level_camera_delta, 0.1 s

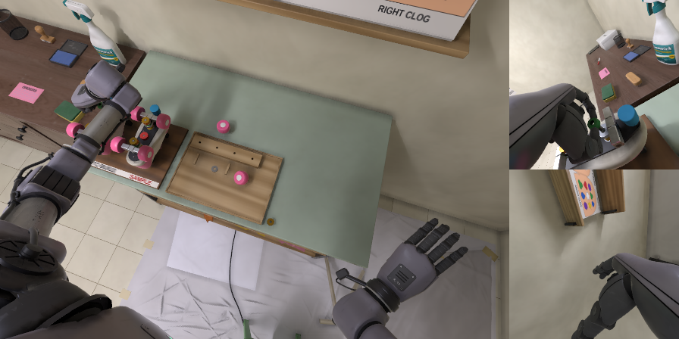R 369 570 44, 82 44 37, 18 -80 57, 96, tips 15 -12 123, 26 105 124, 5 106 125, -16 106 122, -40 102 103. L -511 703 494, -12 99 1, 97 12 -21, 4, tips 15 -32 108, 22 -59 109, 5 -45 62, -12 -42 56, -28 -40 51. Base. Head 33 69. Camera 869, 0 93 36, 100 0 0

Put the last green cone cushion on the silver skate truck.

R500500500t500500500m500500500r500500500 L499502500500500503496t501495498i500505498m500500500r500500500l500500500 B500500500 E499500
